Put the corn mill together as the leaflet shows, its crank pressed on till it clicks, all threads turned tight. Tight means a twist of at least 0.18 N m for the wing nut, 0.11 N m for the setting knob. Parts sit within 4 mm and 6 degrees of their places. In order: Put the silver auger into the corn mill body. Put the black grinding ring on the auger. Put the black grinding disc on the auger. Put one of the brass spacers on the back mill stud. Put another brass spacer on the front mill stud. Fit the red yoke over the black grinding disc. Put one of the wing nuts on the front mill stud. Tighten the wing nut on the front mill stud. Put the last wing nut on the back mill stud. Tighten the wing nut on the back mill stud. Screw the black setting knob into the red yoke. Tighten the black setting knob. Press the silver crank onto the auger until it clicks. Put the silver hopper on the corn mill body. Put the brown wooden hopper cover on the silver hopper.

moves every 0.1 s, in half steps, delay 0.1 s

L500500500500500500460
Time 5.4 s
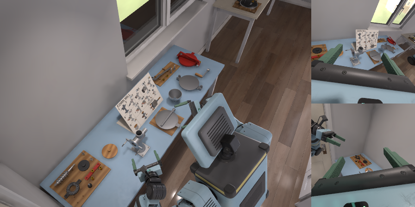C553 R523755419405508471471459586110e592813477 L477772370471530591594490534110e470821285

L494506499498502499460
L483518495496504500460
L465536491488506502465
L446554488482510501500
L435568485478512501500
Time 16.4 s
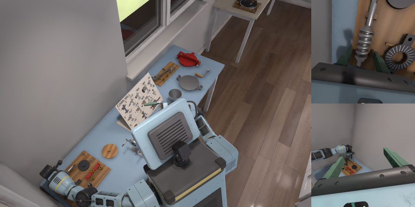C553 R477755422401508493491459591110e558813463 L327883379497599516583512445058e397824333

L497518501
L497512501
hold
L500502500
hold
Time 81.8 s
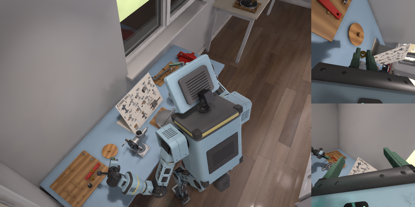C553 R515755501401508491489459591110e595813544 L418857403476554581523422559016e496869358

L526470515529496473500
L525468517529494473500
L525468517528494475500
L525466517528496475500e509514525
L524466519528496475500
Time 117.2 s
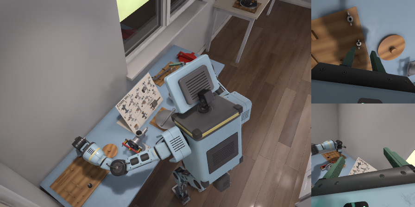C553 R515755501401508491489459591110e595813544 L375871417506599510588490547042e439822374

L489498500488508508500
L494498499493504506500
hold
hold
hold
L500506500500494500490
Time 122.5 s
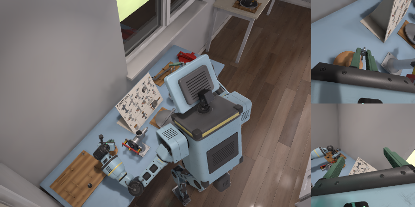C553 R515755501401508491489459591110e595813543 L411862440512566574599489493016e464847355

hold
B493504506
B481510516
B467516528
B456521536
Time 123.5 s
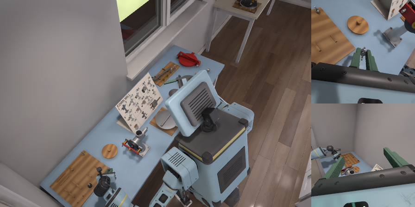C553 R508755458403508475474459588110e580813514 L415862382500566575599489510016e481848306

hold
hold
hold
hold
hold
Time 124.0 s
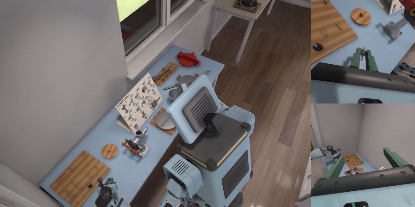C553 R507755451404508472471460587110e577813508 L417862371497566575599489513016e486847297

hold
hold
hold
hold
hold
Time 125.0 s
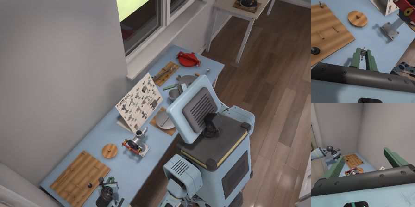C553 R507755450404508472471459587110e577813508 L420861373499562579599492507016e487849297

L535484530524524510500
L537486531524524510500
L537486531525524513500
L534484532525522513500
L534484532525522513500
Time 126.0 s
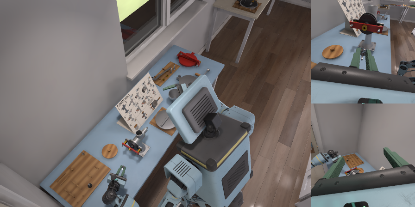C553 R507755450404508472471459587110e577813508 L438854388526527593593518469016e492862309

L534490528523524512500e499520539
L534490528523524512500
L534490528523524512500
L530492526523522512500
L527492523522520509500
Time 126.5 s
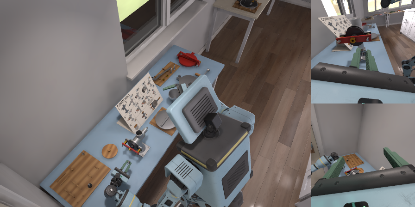C553 R507755450404508472471459587110e577813508 L447851395543510590582537456016e492867318

L522496516517514507500
L513498510511510505500
L507498505
L501498503501502503500
L500500500
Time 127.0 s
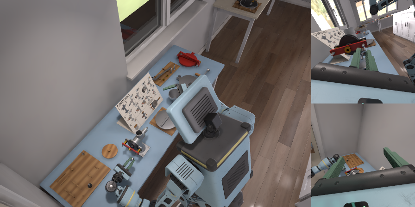C553 R507755450404508472471459587110e577813508 L453849399555500583572550452016e491869324

hold
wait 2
L502500501
L505500504501498498500
L506498507
L505498509
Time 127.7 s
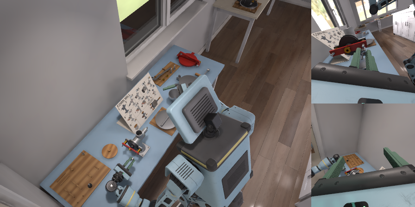C553 R507755450404508472471459587110e577813508 L453849400555501583572550452016e491869324

L507498509
L507498509
L508498508501498498500
L509498508
L509500510
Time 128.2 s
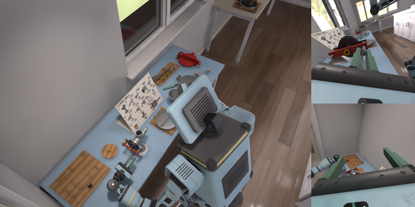C553 R507755450404508472471459587110e577813508 L455849402554500584573550453016e493870325

L507500509
L505500509
L507500509
L507498509
L507498509
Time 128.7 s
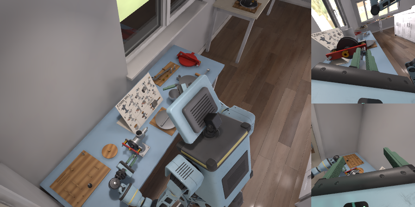C553 R507755450404508472471459587110e577813508 L457849405554499584573550453016e494871326

L506500511
L506500511
L507500509
L500500500
hold
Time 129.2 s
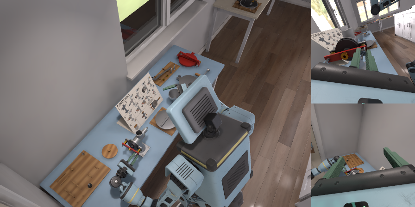C553 R507755450404508472471459587110e577813508 L458849407554499584573550453016e494871326

hold
hold
hold
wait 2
L502500501504500506500
L502500501525500537500
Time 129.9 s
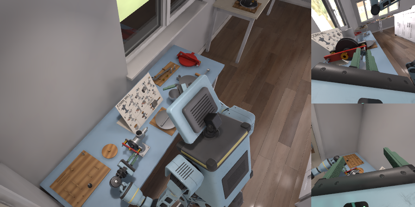C553 R507755450404508472471459587110e577813508 L458849407554499584573550453016e494871326

L502500501547500572500
L502500501557500590500
L502500501558500592500
L502498501560500593500e511514541
L502498501556500587500
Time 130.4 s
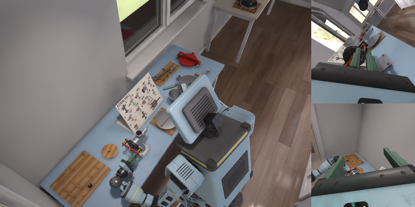C553 R507755450404508472471459587110e577813508 L458849407554499584536591478016e496874333

L502498501535500556500
L502498501513500521500
hold
hold
L502498501500500500524
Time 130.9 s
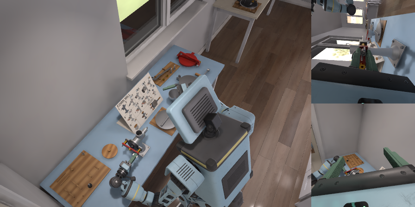C553 R507755450404508472471459587110e577813508 L458849407554499584486599510016e498875338

hold
hold
hold
L498500499499500497500
L498494499495502491500
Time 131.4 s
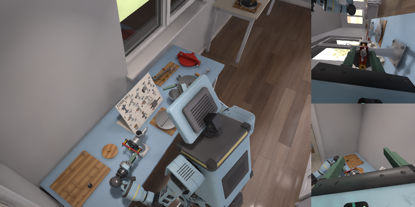C553 R508755450404508472471459587110e577813508 L459849407554499584486599510040e498875338

L494488499488502486500
L482486507486502483500
L471484516486500481500
L473478517489500480500
L482472512489500480500
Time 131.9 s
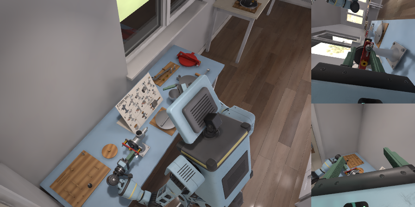C553 R507755450404508472471459587110e577813508 L454845409555500583500600500040e493873338

L499470502488500482500
L512470492488500482500
L522478483488500482500
L530488480489500480500
L530500480487500479500
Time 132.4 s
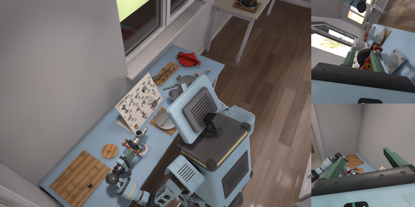C553 R507755450404508472471459587110e577813508 L456839408555500583518598488040e490871336

L525514482486500481500
L515526489488500482500
L503534497488500482500e516506498
L490538509486502481500e502502505
L478534517486502481500
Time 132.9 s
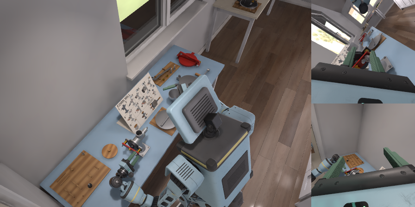C553 R508755450404508472471459587110e577813508 L460844405555500583534591478039e496873331

L467526521486500481500
L461516525488498482500
L465500522488500482500
L472486519486500481500
L485474511486498481500
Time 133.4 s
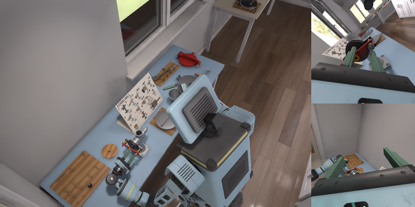C553 R507755450404508472471459587110e577813508 L452848410556499583550580467040e489871334

L495468502488498482500
L507466494488500482500
L518470488488500482500
L527480483488500482500
L530494480489500480500
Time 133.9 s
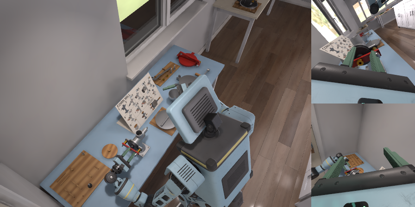C553 R507755450404508472471459587110e577813508 L452841410555500583561568459040e486869332

L525512482489500480500
L516528487487500479500
L509538495486502481500
L497544503488502482500
L485544509488500482500
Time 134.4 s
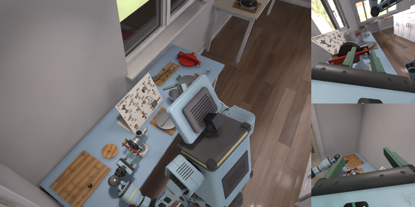C553 R508755450404508472471459587110e577813508 L457845407555500583572551452039e491870326

L476540516486500481500
L472524520486500481500
L472508520488500482500
L476490516488500482500
L480476511486498481500
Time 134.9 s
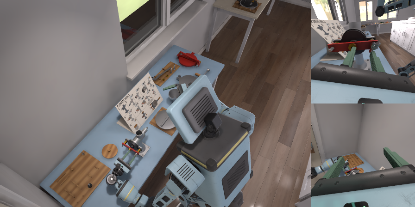C553 R508755450404508472471459587110e577813508 L452852411556499583579531447040e487868329

L489466504486498481500
L501462498488500482500
L512466492488500482500e501496487
L521478487488500482500
L527494483489500480500
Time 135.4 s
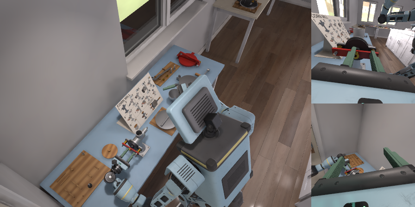C553 R507755450404508472471459587110e577813508 L450844411556500583583511445040e483866328

L528508481489500480500
L524526484486500481500
L518540488486500481500
L509546495488502482500
L497548501488502482500
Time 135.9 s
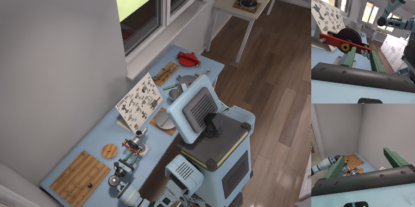C553 R508755450404508472471459587110e577813508 L456849407555500583583488445040e489867321

L488538508486500481500
L479526513486500481500
L475510518488500482500
L472494519488498482500
L477478514486498481500
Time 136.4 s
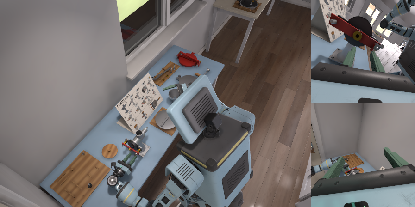C553 R508755450404508472471459587110e577813508 L452856410556499583578467447040e487866323

L483468510486500481500
L494464504488500482500
L506466496488500482500
L519478486486500481500
L526490481488500482500
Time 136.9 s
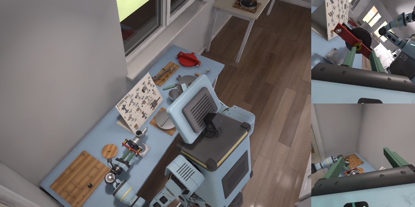C553 R507755450404508472471459587110e577813508 L450849412556500583572450452040e482862322

L534506477489500480500
L534520477489500480500
L533534479489500480500e534510476
L528538481488502482500e529508482
L509506493486500481500
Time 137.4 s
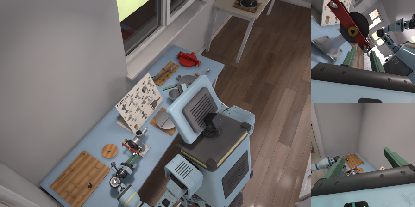C553 R507755450404508472471459587110e577813508 L458851407555499583562433459040e488863314

L493470506488500482500
L493470510494500489500
L499488508
hold
L501500503
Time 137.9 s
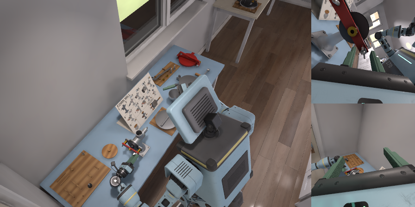C553 R507755450404508472471459587110e577813508 L458849407555499583553423464040e487861313

hold
L500500500
L500500500500500500460
hold
hold
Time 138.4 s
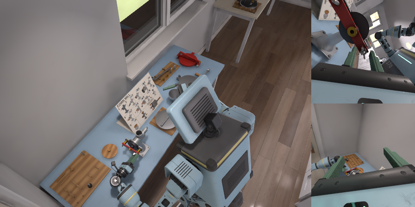C553 R507755450404508472471459587110e577813508 L459849407555499583553423464029e487861313

hold
hold
hold
L498500499504500506500
L498500499523500538500
L497500501545500572500
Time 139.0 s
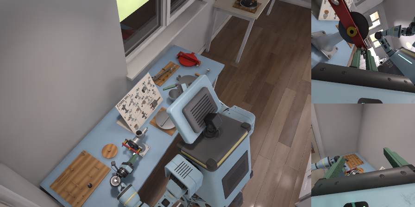C553 R508755450404508472471459587110e577813508 L459849407555499583553423464015e487862313

L499498502556500587500
L499498502560500589500
L500498500562502590500
L500496500562502590500e518526545
L500496500560500589500
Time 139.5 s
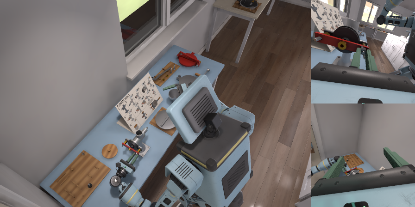C553 R507755450404508472471459587110e577813508 L458849407555500583583493445015e492868322

L502496501561502591500
L502496501561502591500
L503496499559502591500
L503496499560502589500e511514540
L503498499559502586500
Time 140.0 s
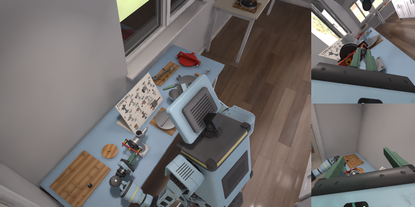C553 R507755450404508472471459587110e577813508 L458849407555500584543586471015e495873332

L503498499545502567500
L501500498478500469500
hold
hold
hold
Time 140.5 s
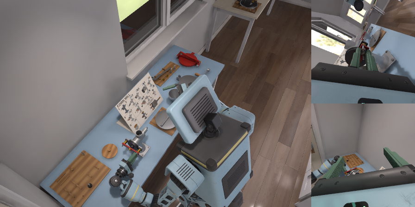C553 R507755450404508472471459587110e577813508 L458849407555500583524596484016e496874334

hold
L500500500507500509500
L500500500516500524500
L500500500520500530500
L500500500520500530500
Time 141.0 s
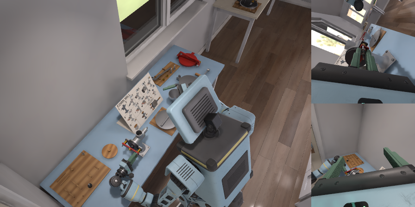C553 R507755450404508472471459587110e577813508 L458849407555500584518598488015e496874335

L500500500514500519500
hold
hold
L500500500501500503531
hold
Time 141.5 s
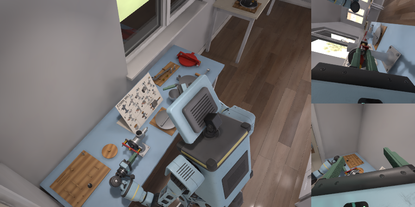C553 R507755450404508472471459587110e577813508 L458849407555500584505600497015e497875336

hold
hold
hold
hold
L495500491
L488500482
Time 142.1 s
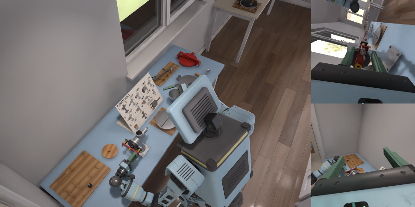C553 R507755450404508472471459587110e577813508 L458849407555500584504600497046e497875336

L477500468496500500500
L467500460490498502500e471476455
L459498459484496506500e463468445
L458496465476494509500
L457496473469492511500
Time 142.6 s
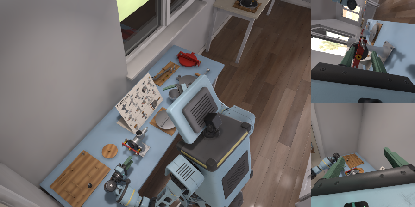C553 R507755450404508472471459587110e577813508 L451849399554507584502600491046e491870328

L458498480466490514500
L458500480465490516500
L458502480465490516500e459450459
L457504479465490516500e458440451
L457506479465492516500e463442460
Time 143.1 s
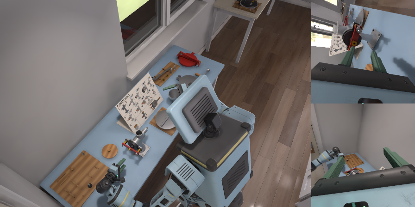C553 R507755450404508472471459587110e577813508 L439848393542542581491590458046e480859318

L457508479467492516500
L457508479467492516500
L457512479466492518500
L455514478466492518500
L454516480466494518500
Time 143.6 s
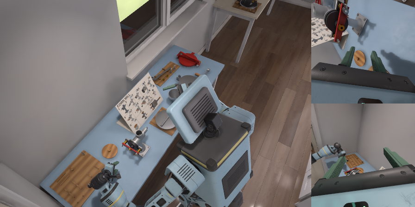C553 R507755450404508472471459587110e577813508 L427851388528570565482571431046e470845311

L454518480468496519500
L452522480468496519500
L450524481466496518500
L447526482464500517500
L445530481464502517500
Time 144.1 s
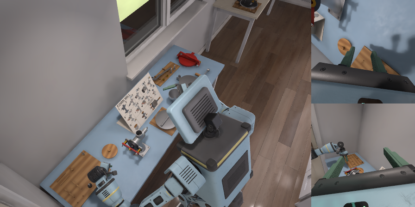C553 R508755450404508472471459587110e577813508 L414856382512590541476543413046e463834311

L442536482464504517500
L441540481465506516500e473482538
L438542482467508512500e473486547
L437538484470508509500
L452530490476508505500e480492548
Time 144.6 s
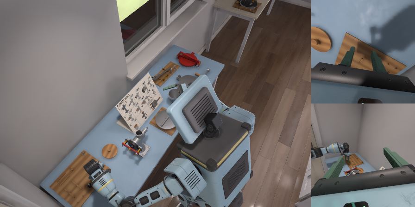C553 R508755450404508472471459587110e577813508 L398867378501599510468510406046e455828321

L470522494484506502500e485488530
L485510496491504501500e492492514
L496504498497502501500e497496503
L500500500e501500498
hold
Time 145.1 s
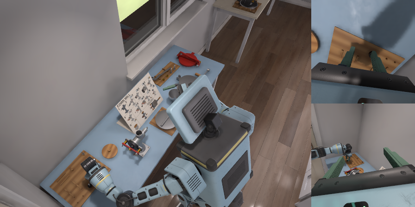C553 R507755450404508472471459587110e577813508 L392871376500600500464500407046e452826329

hold
hold
hold
L499502502
hold
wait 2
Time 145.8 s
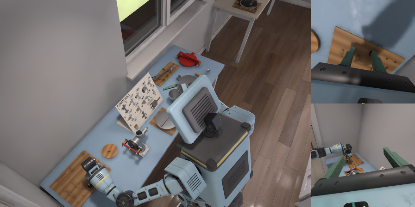C553 R507755450404508472471459587110e577813508 L392871377500600500464500407046e452826329

B500501499
B500505495
B501510490
B502515484
B502520479
L498502499 B502524474
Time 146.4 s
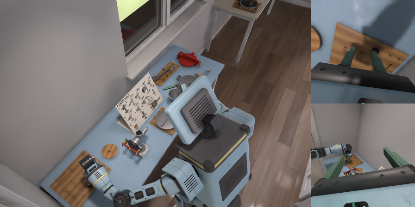C553 R506755450403508475474459588110e578813506 L388871381500600500461500408046e447826330

B502528471
B503531467
B504534464
B504535462
B504537461
